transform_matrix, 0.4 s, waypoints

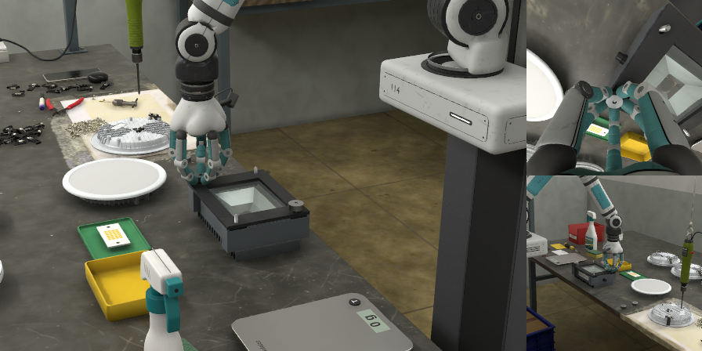R 501 -179 88, 0 0 -100, 47 88 0, 20, tips 0 -18 146, 18 -6 146, 11 15 146, -11 14 146, -17 -6 146. Camera 1080 1187 716, -42 -82 -39, -89 46 0
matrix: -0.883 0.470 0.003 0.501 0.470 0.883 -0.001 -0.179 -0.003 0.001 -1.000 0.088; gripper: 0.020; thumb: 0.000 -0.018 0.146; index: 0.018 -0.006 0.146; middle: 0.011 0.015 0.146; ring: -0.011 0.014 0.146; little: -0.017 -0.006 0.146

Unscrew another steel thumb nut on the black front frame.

matrix: -0.939 -0.344 0.002 0.500 -0.344 0.939 0.001 -0.177 -0.002 0.000 -1.000 0.089; gripper: 0.006; thumb: 0.000 -0.011 0.142; index: 0.005 -0.004 0.139; middle: 0.004 0.005 0.139; ring: -0.001 0.005 0.139; little: -0.004 -0.001 0.139
